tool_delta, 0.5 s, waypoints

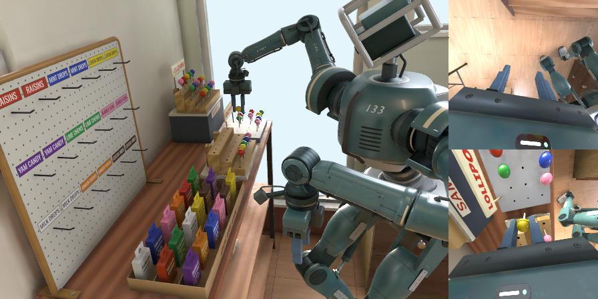R 15 532 1468, -2 100 1, 97 2 -23, 24. L 121 562 625, 0 100 0, 42 0 91, 53. Base. Camera 686, -4 44 90, 100 9 0

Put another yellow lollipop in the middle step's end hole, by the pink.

R402511504503499501497 L500500500 B500500500
